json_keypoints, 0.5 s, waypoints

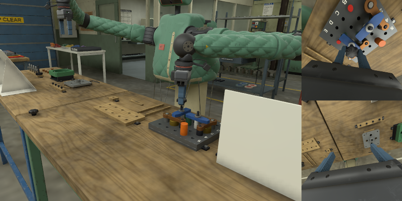R 736 -229 362, 0 0 -100, 0 -100 0, 110. L 586 545 121, 0 0 -100, 84 54 0, 36. Base. Camera 1212 1095 382, -61 -73 -31, -77 64 1
{"right": {"points": [736.6, -228.5, 482.4, 736.4, -163.8, 362.3, 736.4, -293.8, 362.6]}, "left": {"points": [585.6, 545.2, 240.5, 609.2, 560.1, 120.5, 562.2, 529.9, 120.5]}, "base": [0.0, 0.0, 0.000]}

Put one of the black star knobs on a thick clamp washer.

{"right": {"points": [736.8, -228.7, 482.3, 736.6, -163.8, 362.2, 736.6, -293.8, 362.3]}, "left": {"points": [584.8, 545.7, 229.2, 604.2, 557.9, 109.2, 565.6, 533.2, 109.2]}}
